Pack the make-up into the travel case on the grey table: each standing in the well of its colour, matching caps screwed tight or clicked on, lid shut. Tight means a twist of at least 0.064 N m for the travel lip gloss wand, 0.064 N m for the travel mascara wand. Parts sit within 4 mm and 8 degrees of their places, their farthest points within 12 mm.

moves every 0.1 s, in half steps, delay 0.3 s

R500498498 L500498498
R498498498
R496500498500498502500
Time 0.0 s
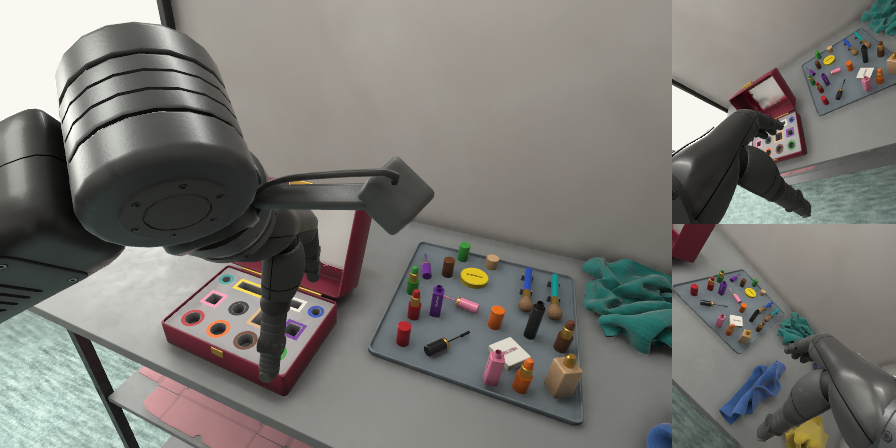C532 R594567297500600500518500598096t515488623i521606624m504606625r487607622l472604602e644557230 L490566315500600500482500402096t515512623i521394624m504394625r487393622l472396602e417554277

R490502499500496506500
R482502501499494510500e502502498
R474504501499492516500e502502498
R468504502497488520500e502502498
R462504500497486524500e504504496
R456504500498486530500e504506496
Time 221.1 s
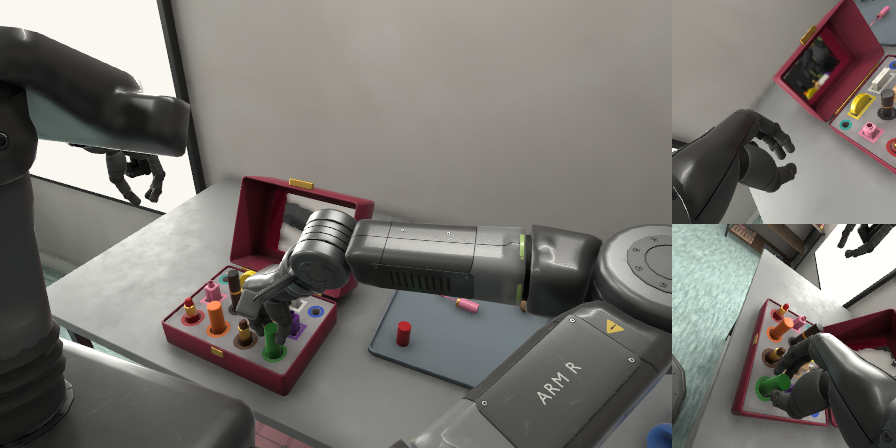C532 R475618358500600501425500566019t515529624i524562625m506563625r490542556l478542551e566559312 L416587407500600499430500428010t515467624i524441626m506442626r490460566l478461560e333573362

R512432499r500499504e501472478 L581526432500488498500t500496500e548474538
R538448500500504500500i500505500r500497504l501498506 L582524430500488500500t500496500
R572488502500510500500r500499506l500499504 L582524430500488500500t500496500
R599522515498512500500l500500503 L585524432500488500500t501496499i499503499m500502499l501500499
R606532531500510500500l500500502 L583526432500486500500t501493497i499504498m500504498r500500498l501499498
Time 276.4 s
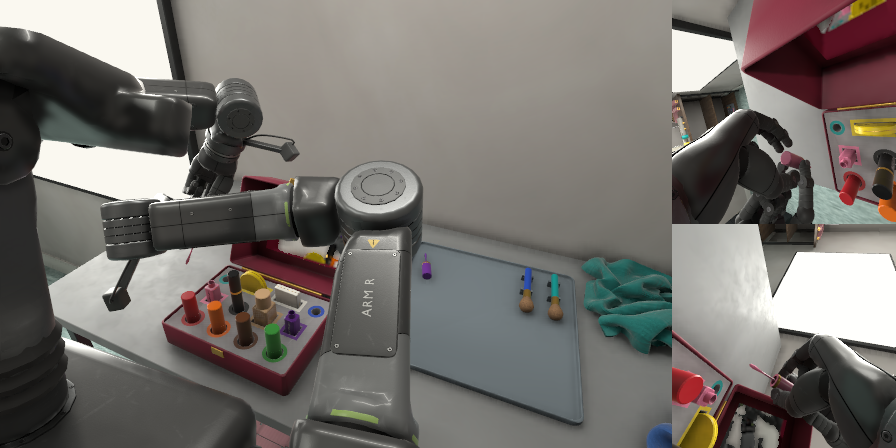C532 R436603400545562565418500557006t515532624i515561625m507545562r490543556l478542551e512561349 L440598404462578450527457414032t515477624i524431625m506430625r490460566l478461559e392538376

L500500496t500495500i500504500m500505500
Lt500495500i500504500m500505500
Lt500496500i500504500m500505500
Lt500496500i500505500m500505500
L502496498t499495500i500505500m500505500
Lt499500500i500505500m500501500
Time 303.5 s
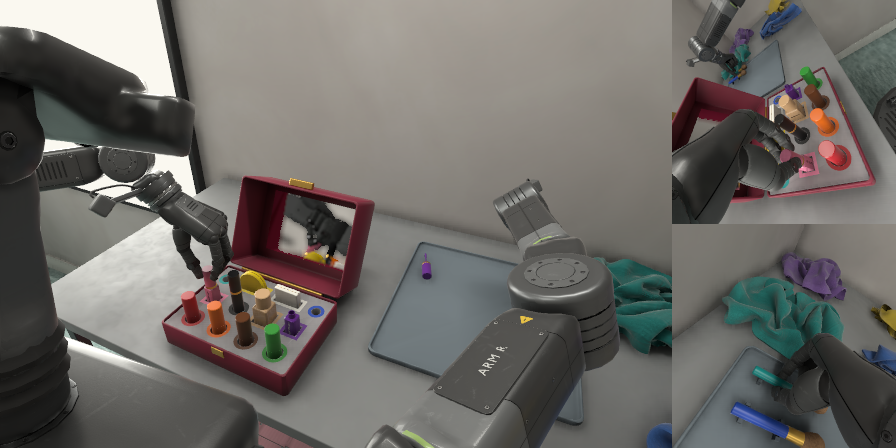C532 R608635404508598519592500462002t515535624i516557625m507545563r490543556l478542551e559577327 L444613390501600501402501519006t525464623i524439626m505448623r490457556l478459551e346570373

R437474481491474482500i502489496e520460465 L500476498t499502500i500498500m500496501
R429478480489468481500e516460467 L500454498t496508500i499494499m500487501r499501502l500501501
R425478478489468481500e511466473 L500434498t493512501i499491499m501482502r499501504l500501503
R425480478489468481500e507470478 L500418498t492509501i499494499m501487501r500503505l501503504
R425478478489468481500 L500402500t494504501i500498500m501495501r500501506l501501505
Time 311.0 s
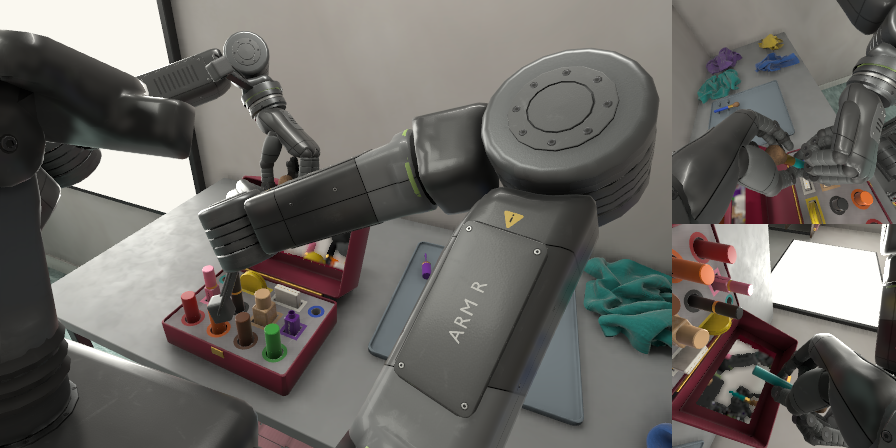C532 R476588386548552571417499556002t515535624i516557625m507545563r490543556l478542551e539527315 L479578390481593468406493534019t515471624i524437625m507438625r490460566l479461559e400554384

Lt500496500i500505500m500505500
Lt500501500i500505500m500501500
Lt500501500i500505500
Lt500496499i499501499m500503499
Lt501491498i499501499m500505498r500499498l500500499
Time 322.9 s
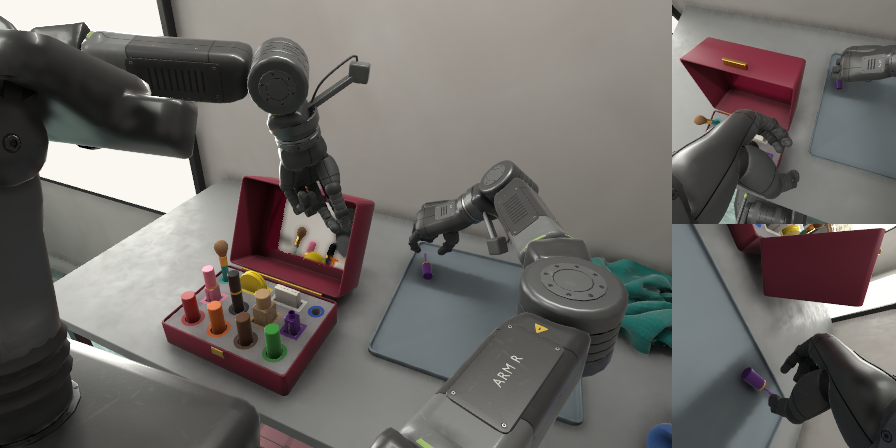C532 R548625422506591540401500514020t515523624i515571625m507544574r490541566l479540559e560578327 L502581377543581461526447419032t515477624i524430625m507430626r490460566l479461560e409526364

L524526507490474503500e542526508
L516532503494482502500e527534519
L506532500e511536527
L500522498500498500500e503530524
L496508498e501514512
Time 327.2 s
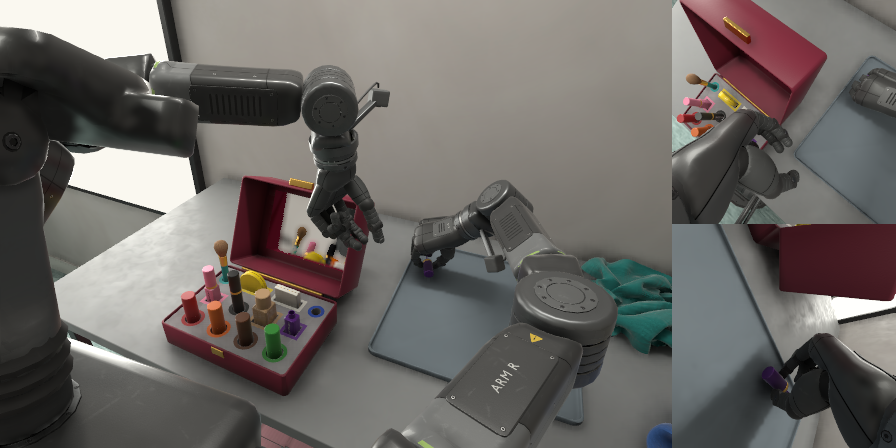C532 R548633422504591540401500512006t515531624i516560625m507544570r490540562l479540555e559583328 L511589381554579470555441441032t515477624i524430625m507430626r490460566l479461560e421534367

R472458471489530517500e524474467 L444444511500474502500
R470464471487532519500 L450452509500478502500
R468462472487532519500 L458460508500482500500
R468462472487532519500 L468472506500488500500
R470460471489532517500 L480482503500492500500
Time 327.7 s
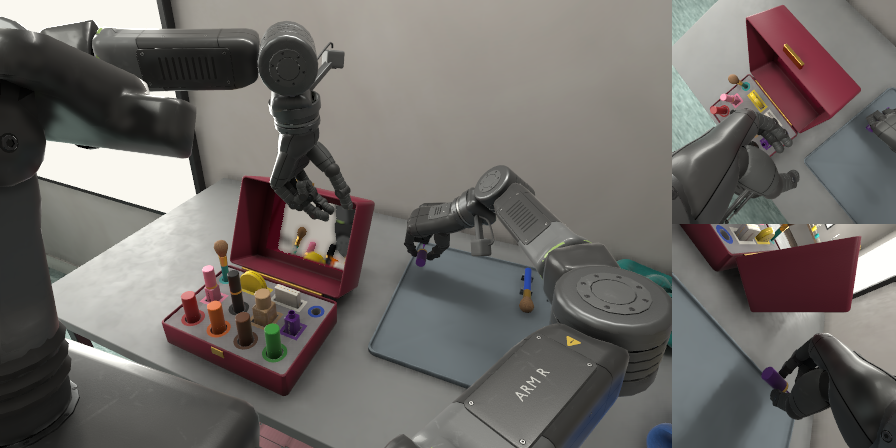C532 R542623416502595531406491534007t515530624i516560626m507544567r490541559l479540553e565575320 L498576384559579482566441454032t515477624i524430625m507430626r490460566l479461560e410527365

R470460471489532517500t501505499r499501501l500500501
R470460469487534519500
R470462469487534519500i500495498e507462472
R470462471487532517500
R468460472487532517500t501506498i501494498r500500499
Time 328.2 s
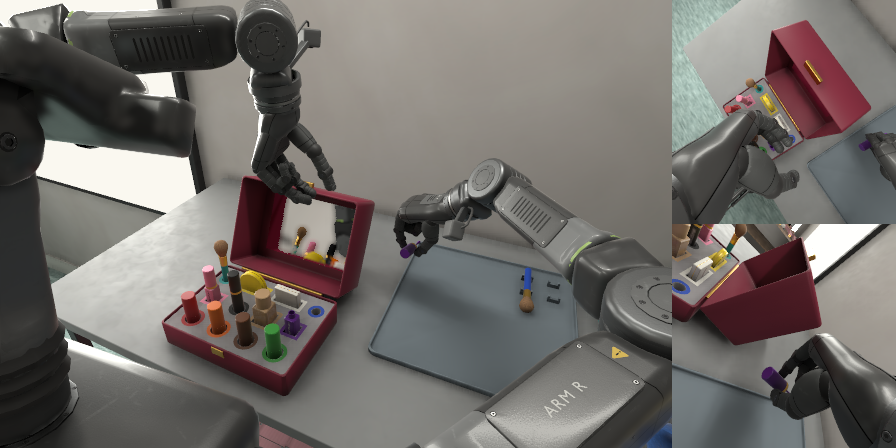C532 R534613409494597521422482561007t515530624i516560626m507544566r490542559l479540553e570568310 L492571385560579487570441459032t515477624i524430625m507430626r490460566l479461560e405524363

R470462469487532517500t501505499i501496499
R472462469487532517500i501495499
R470462471487532517500i500496499
R470460471487534519500e490452470
R470462469487534519500e490456470
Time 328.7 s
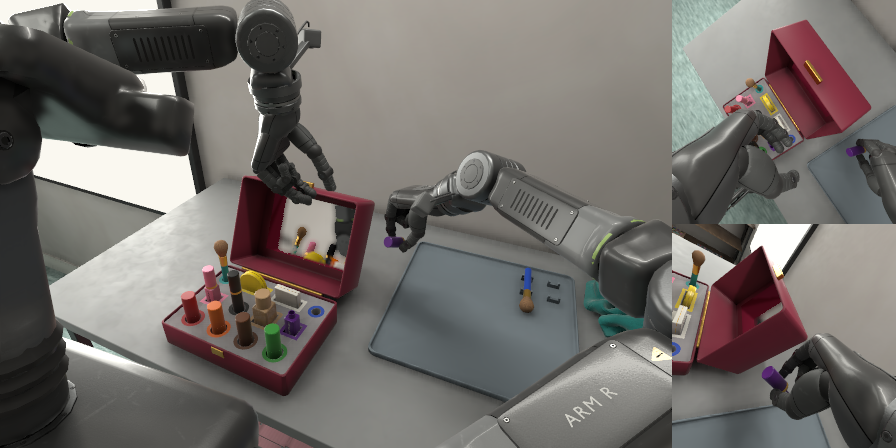C532 R527604401484598513447480582007t516530624i516560625m507544566r490542559l478540554e571558302 L492571385560579487569441459032t515477624i524430625m507430626r490460566l479461560e405524363

R470462469487532517500e495470474
R470460469487532517500e501486478
R470460469487534517500e501490480
R470464469487534517500e501492482
R470462469487532517500t500506498i501494498e501494484
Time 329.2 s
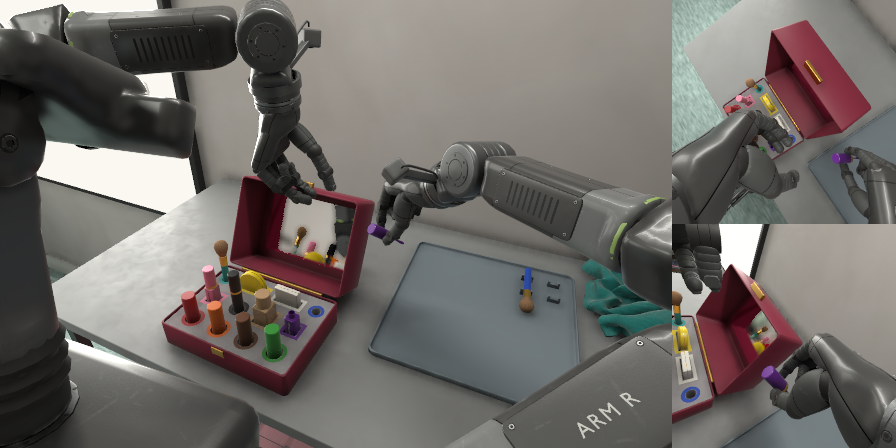C532 R519595393472596509476484596007t516530624i515561625m507544566r490542559l478540554e570548295 L492571385560579487569441459032t515477624i524430625m507430626r490460566l479461560e405524363

R470462469487532517500t500504499i501495499e499490484
R470464469487532517500t500505499e497490488
R469468476489528515500e494486494
R461478482491522513500e492486504
R460488492494514508500e493492514
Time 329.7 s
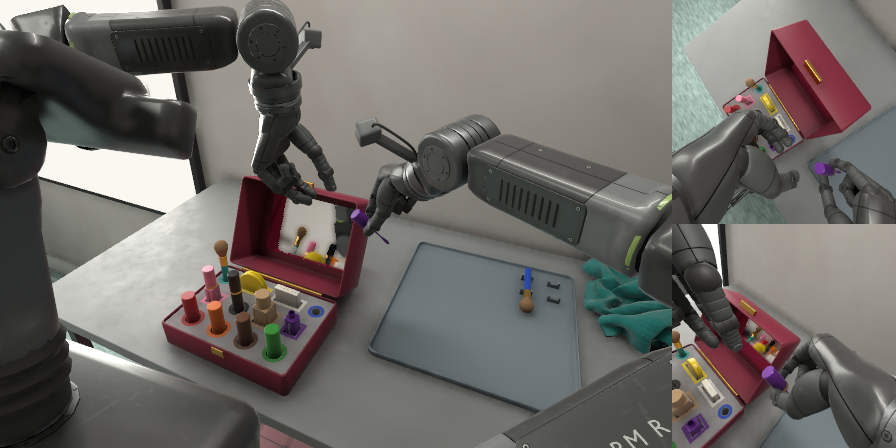C532 R512585385460591508507494600007t516530624i516561626m507544566r490542559l478540554e570546289 L492571385560579487570441459032t515477624i524430625m507430626r490460566l479461560e405525364

R462498500e493498520
R474502503
R486500503
R494498498
hold
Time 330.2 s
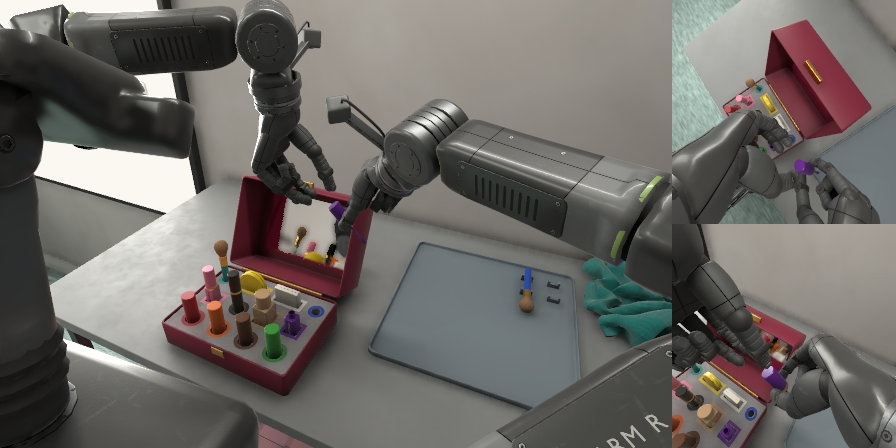C532 R503582383454589509521501598007t516531624i516561626m507544566r490542559l478540554e568543290 L492571385560579487570441459032t515477624i524430625m507430626r490460566l479461560e405524364

hold
hold
R498498500
R498498500 L496498500
R498498500 L496498502
hold
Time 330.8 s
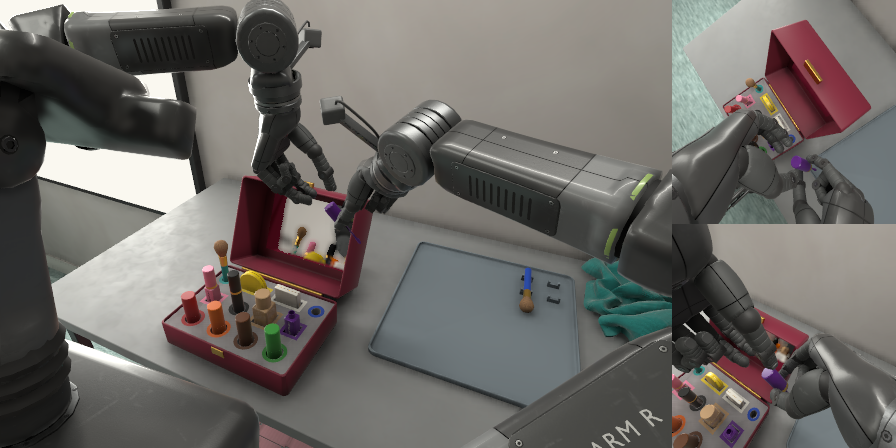C532 R502582383454589509521500598007t516531624i516561626m507544566r490542559l478540554e568543291 L492571385560579487569441459032t515477624i524430625m507430626r490460566l479461560e405524363

hold
hold
L504506498498502500500
L510514495e516504503
L516522495498502500500e520504501
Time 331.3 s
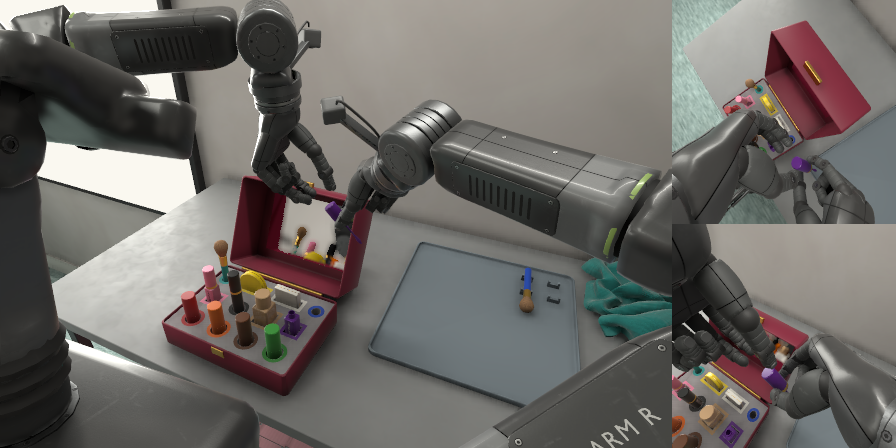C532 R502582383454589509521501598007t516531624i516561626m507544566r490542559l478540554e568543292 L492571386560579487570441459032t515477624i524430625m507430626r490460566l479461560e405525364

L518524493
R498498498 L516520495
L510514495
L502506498500500500500
hold
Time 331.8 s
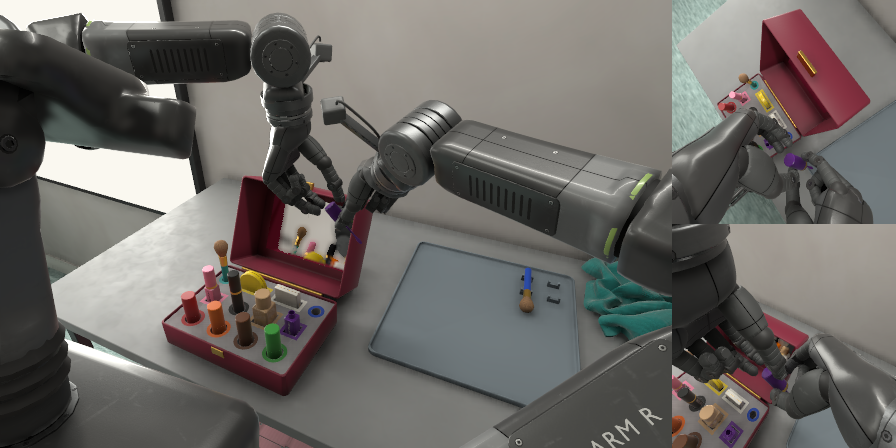C532 R503582383454589509521501598007t516531624i516561626m507544566r490542559l478540554e568543292 L496576385560579485569440459032t515477624i524430625m507430626r490460566l479461560e408526364

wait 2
L498498498t500495500i500505500m500506499
L500500498
Lt500495500i500505500m500506500
Lt500495500i500505500m500505500
Li500505500m500505500
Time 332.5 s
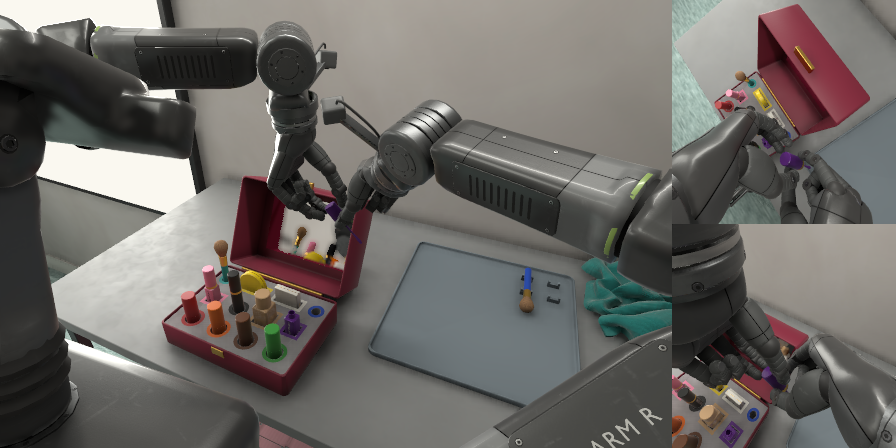C532 R503582383454589509521501598007t516531624i516561626m507544566r490542559l478540554e568543292 L497578384559579485569440459030t515476624i524431625m507431626r490460566l479461560e410526364

Lt500496500i500505500m500505500
Lt501500500i500506500m500501500
Li500506500
Li499506500
Lt500495499i499501499m500503499
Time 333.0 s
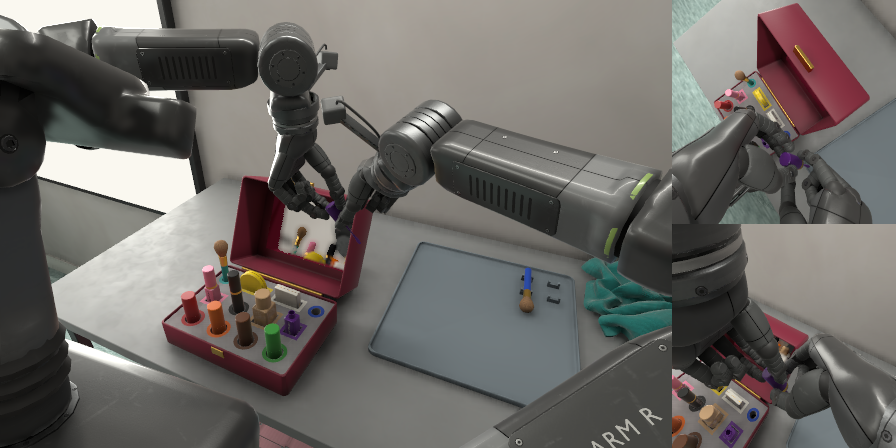C532 R503582383454589509521501598007t515531624i516561626m507544566r490542559l478540554e568543292 L498578384559579485569441459015t515470625i524439626m507439626r490460566l479461560e410526364

Lt500490497i499502498m500505498r500500498l500499498
Lt500490498m500504499r500500497l501500497
Lt501491498i499504499l501499497
Lt501491498m499505498r500500497l501499497
L498496498r500500497
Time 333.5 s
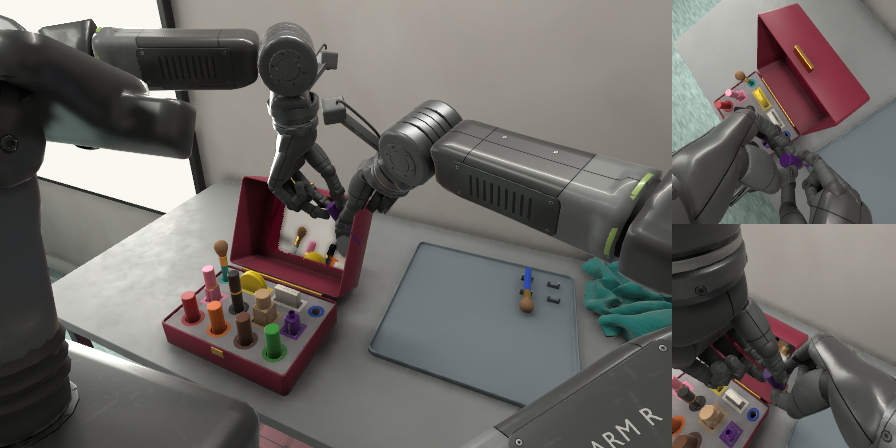C532 R503582383454589509521501598007t515530624i516561626m507544566r490542559l478540554e568543292 L498578384559579485569441459013t515470625i524443625m507440625r490460566l478461559e410526364

Lr500500497l500500498
Lr500500497l500500498
Ll500500498
Lt501491497i499505498r500499497l500499498
Rt500502499i500498499 Lt500490497l500499498
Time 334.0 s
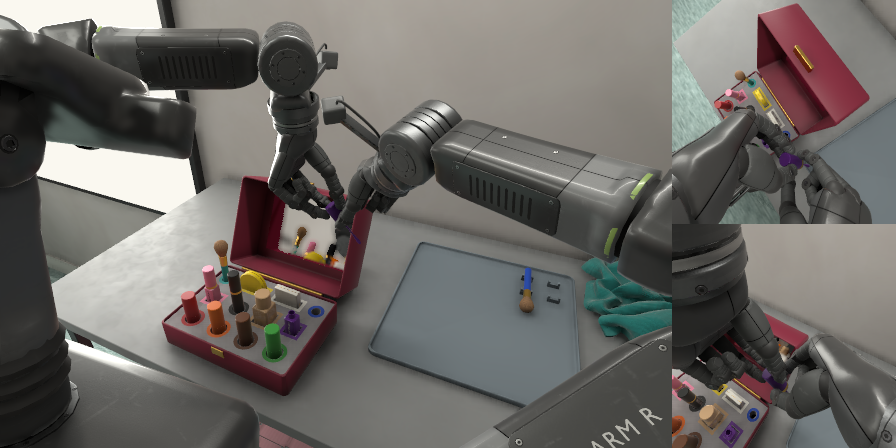C532 R503582383454589509521501598007t515530624i516561626m507544566r490542559l478540554e568543292 L498578384559579485569441459012t515469624i524443626m506440626r490460561l479460555e410526364

R496500500t499500500i500499500 Lm500506497
Rt500499500i500501500 Lr499499499l500499499
Rt500499500i500502500
R504492496t501498500i500503500 Lr499499499
R518480493t500497500i499503500 Lt501489497r500498499
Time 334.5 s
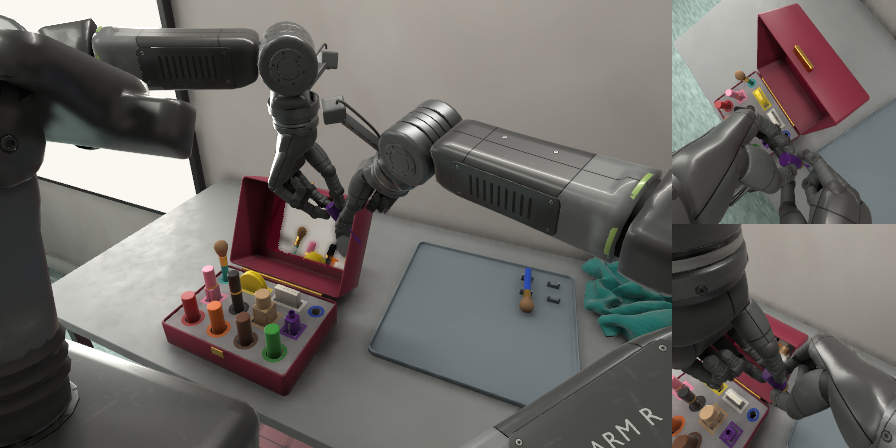C532 R503582383454589509521500598008t515530624i516561626m507544566r490542559l478540554e568543292 L498578384559579485569441459012t515468624i524443625m506440625r491459557l479459552e410526364

R538472492500504500500t500494500i499507500m500500502r500500502l500500502
R558472495500510500500t500496500m500501504r500498503
R566486501498520498500t500499500r500498504 L496500496502502502500i499505498
R567510509496530496500m499501503r500498503l500500502 L492504492502506506500t501488497m500507497
R565528517494536496500m499500502r500500502e506510500 L487508491505510512500
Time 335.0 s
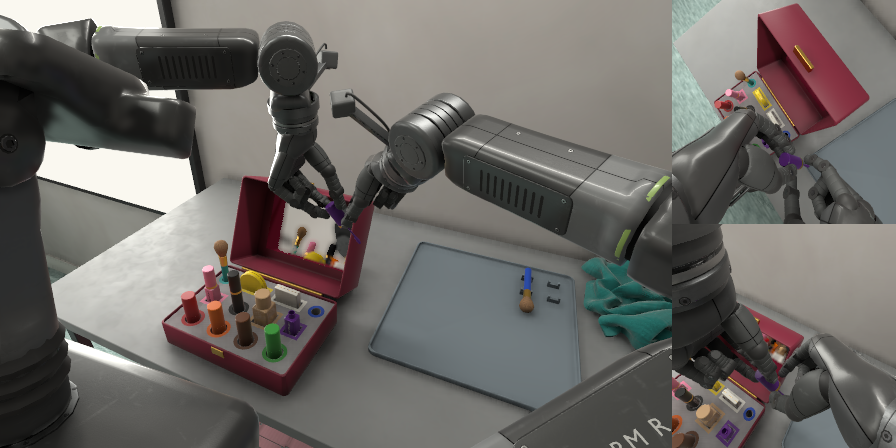C532 R506580382455589509522501598014t515526624i515565626m507544567r490542559l478540554e569544289 L498578384559579485569440459012t515468624i524443625m506440625r490457556l478458551e410526364

R563534519494538496500m500500502r500500502l500500502e504512508 L483510487509512516500
R563534519494540496500m500500502 L481514483511516519500
R563534517494540494500m500500502r500500502 L477518477511520523500
R563534519494540494500r500501501l501500501 L475520477513522525500
R561536519494540496500 L473520477513524527500
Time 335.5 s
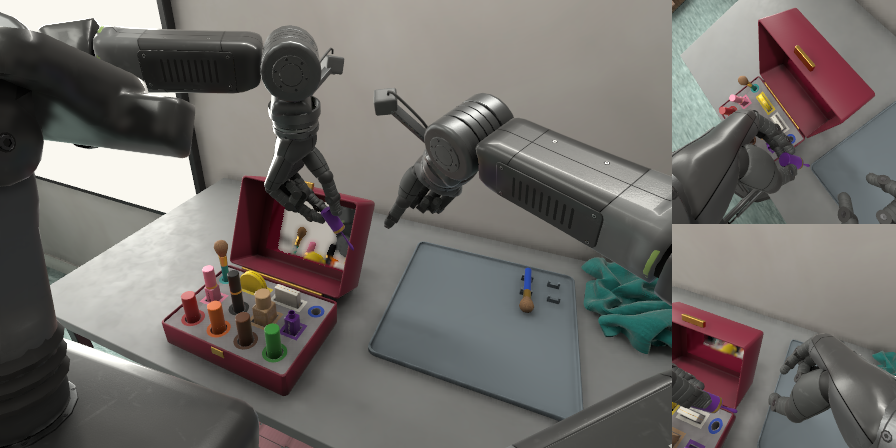C532 R524583386460590517546504589018t515524624i515570626m506544571r490540564l478540557e571547286 L496579383553584485571447453012t515468624i524443625m507440625r490457556l478458551e411525363

R561536519494540496500m500499501l501499501 L475520475513524527500
R561534519494538496500e498512530 L475520475513524527500
R561534521494538494500 L477522475513524527500
R561536521494540494500 L477522475513522525500
R563536521494540496500 L477520477513520523500e516504497
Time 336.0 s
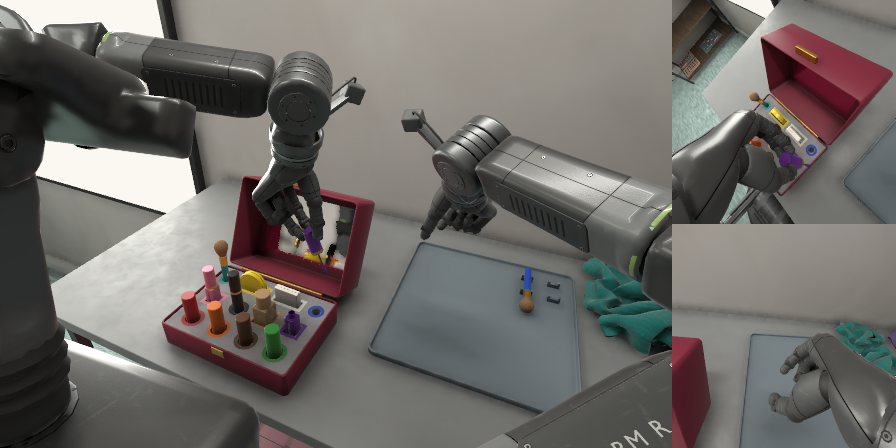C532 R542593391470592525575507566018t515525624i515570626m506544573r490540566l479540559e571547290 L489585377529595487569470434012t515468624i524443625m507440625r490457556l478458551e414523360

R563534519494540496500 L479516481511518519500e514510503
R563534519494540496500 L485518487507512514500e512512507
R561534521494540494500 L489520491504508508500e511512509
R561534521496540494500e489524549 L494516494502504504500e509512512
R561536521494540494500e489534549 L496508496
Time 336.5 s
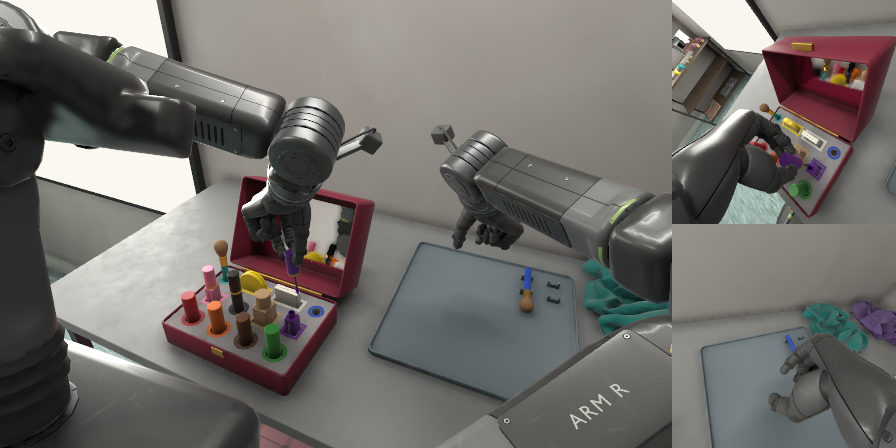C532 R560603397482595527593507536017t515525624i515570626m506543574r490540566l479539559e569549299 L483591372506600495559492419012t515468624i524443625m507440625r490457556l478458551e418523358

R563536521494540496500e483532553
R563534521494538496500e475526559
R561532519494538496500
R559532519494538496500
R553530519496534496500
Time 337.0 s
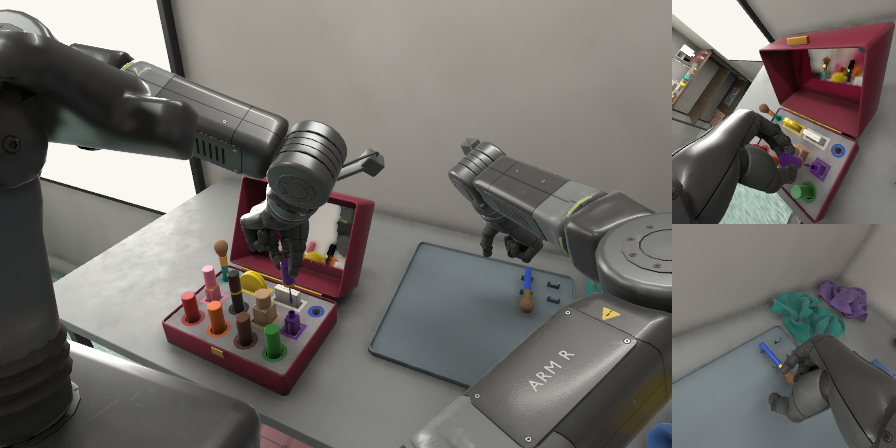C532 R577613403495596526600505500017t515525624i515570626m506543574r490540566l479539559e565555312 L482595371501600497556496417012t515468624i524443625m507440625r490457556l478458551e419525359

R545524518496528496500
R535518510498522496500
R524512507498516496500
R514504503500510498500
hold
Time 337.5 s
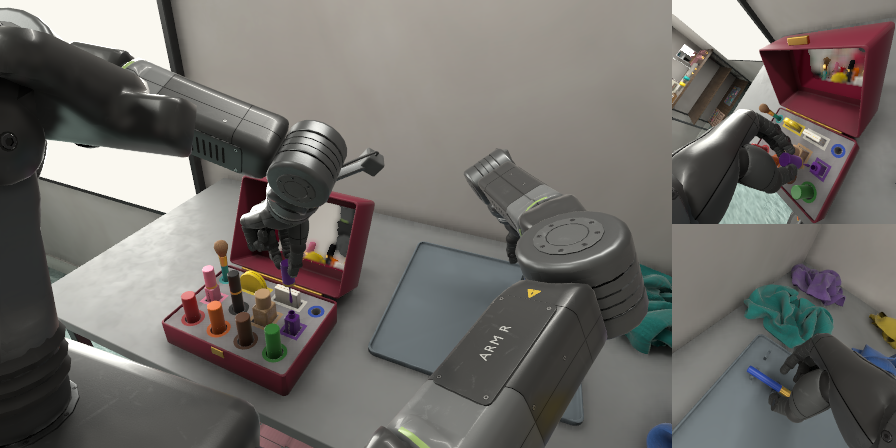C532 R592622408505598521595502469017t515525624i515570626m506543574r490540566l479539559e556564327 L482595371502600497556496417012t515468624i524443625m507440625r490457556l478458551e420525359

R498498498500502498500
hold
hold
hold
R498496498
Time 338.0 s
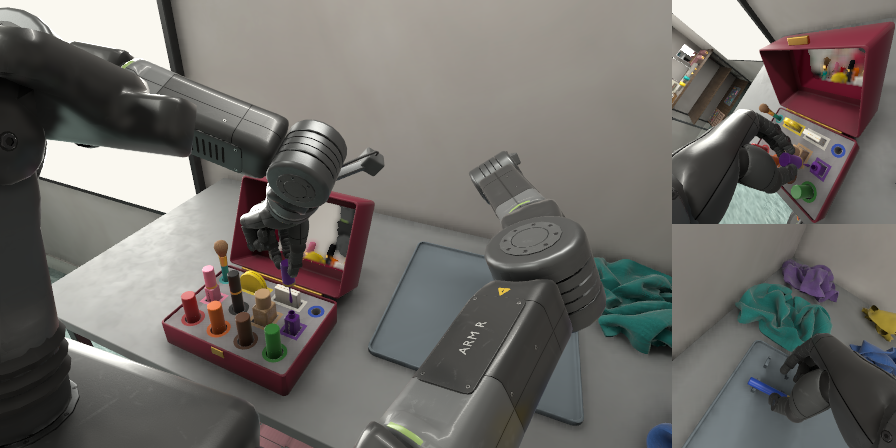C532 R596624409508598519592500462017t515525624i515570626m506543574r490540566l479539559e553568331 L482595371502600497556496417012t515468624i524443625m507440625r490457556l478458551e419525359

R498494496
Li499504499m499507497
hold
hold
R498510498500498500500t500502500i500496500 L498504500500500502500e507512510
R498526498500496500500t500503500i501495499 L500510500e509518516
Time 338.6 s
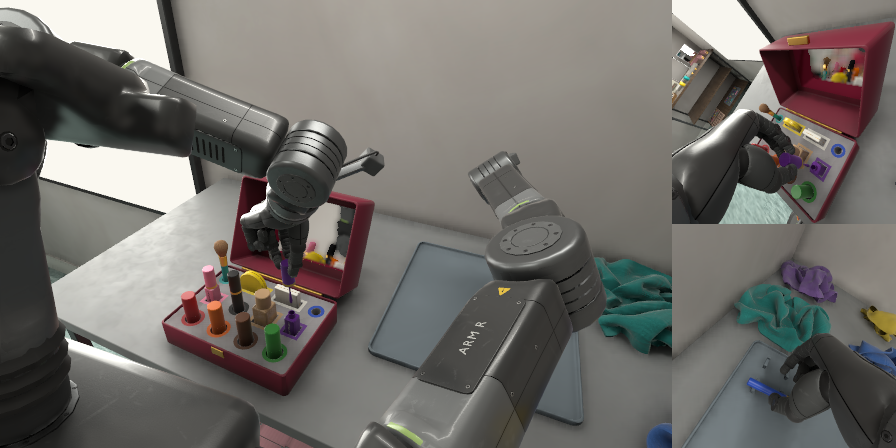C532 R596623409508598519592500461017t515525624i515570626m506543574r490540566l479539559e553568331 L482595371502600497556496417012t515468624i524443625m507440625r490457556l478458551e420525359

R498538498t500507499i501491498m500500498r500500498l500500499 L500514498
R498538498t500499500i500499500m500501500r500500501l500500501 L498510498500500500500
R496532496t500502499i500497499r500500499l500499500 L496510498
R496524498t499498501i499503501r500500501l500500501 L496510498e503516514
Rm500500501 L498510498e503518516
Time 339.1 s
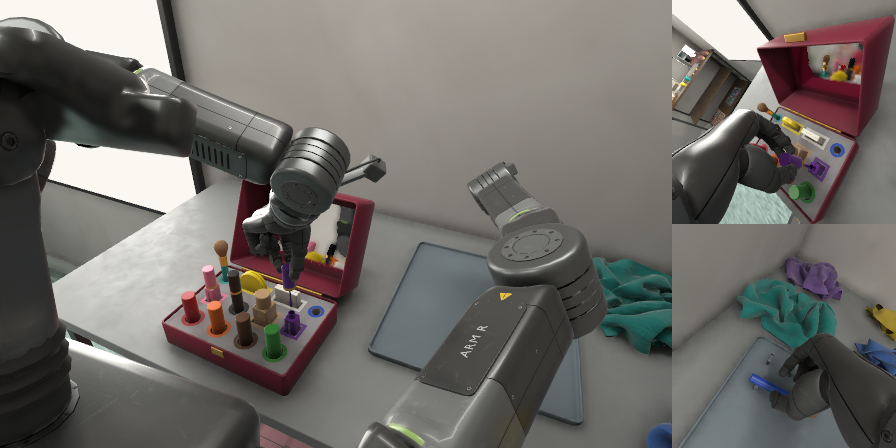C532 R597630409508598519593500463009t515529624i516563624m506543573r490540565l479539559e554570331 L482597371500600496556497417012t515468624i524443625m506440625r490457556l478458551e421527361

R498504498t500499501 L498510498
L498508500
L498510498
L498518498
L496526498e507520516
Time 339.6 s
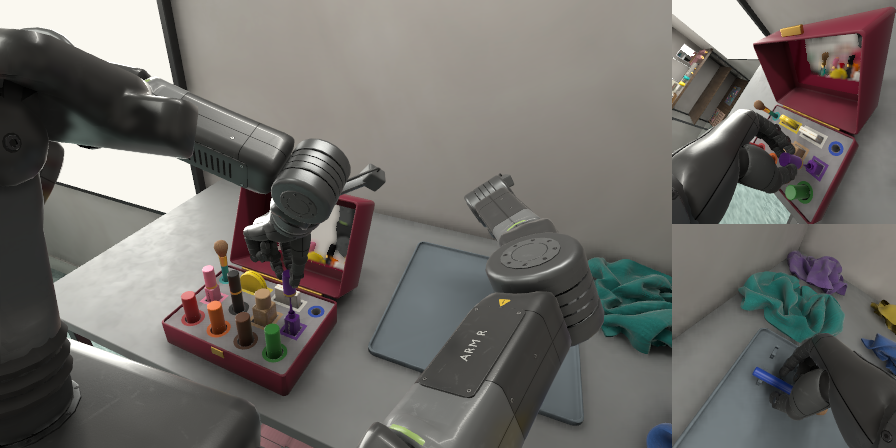C532 R596635409508598519593500463013t515527625i515566626m506544574r490540566l478539560e554573331 L482600371500600496556497417012t515468624i524443625m506440625r490457556l478458551e421529363

L496532500e507528522
L498534500e507532524
L498532498e507528520
L498526498e507518512
L498514498
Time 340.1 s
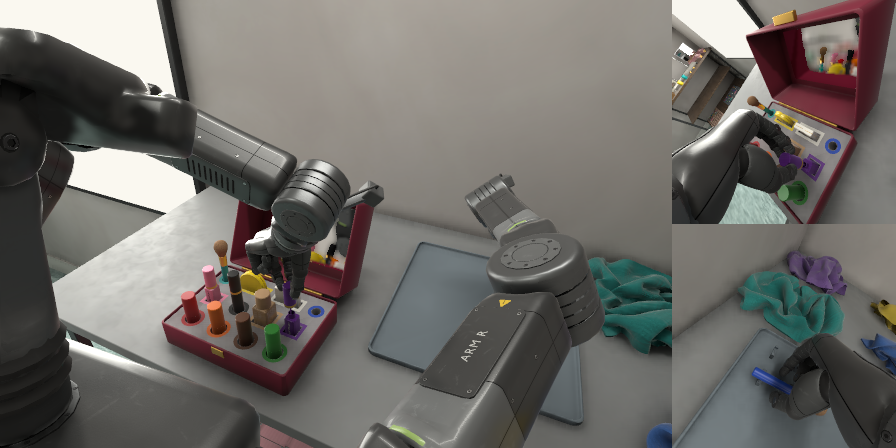C532 R596635408508598519593500463013t515527625i515566626m506544574r490540566l478539560e554573331 L482607371500600496556497417012t515468624i524443625m506440625r490457556l478458551e422533366

hold
hold
hold
Rt500504500i500497500 L498500498500530500500
R498498500t500506500i500494500 L498500498500564500500t501486496i499505498m499508497
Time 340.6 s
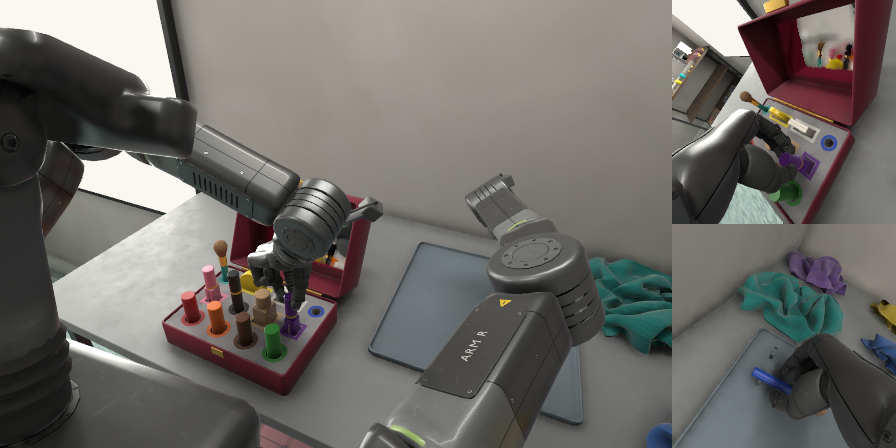C532 R596634408508598519593500463013t515527625i515566626m506544574r490540566l478539560e554573331 L482611371500600496556497417012t515468624i524443625m506440625r490457556l478458551e424537368

Rt500506500 L496500498498590500500i499506498
Rt500506500i501494500 L498500498498602500500e423506530
Rt500505500i501494500 L498500498500608498500
L498500496500612498500e406526535
R498496498t500506498i501494498m500500499r500500499l500500499 L498500496500610500500
